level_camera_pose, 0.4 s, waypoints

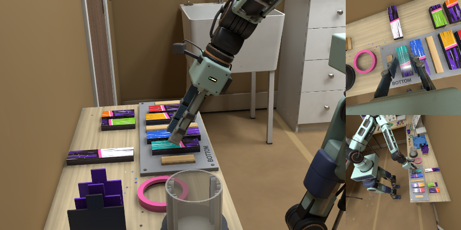R -6 396 799, -49 87 -5, -8 1 100, 43. Base. Camera 457, -1 41 91, 100 4 0
R498599450451587495492501600043 B500500500

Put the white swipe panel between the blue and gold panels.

R480593448451587496492501600043
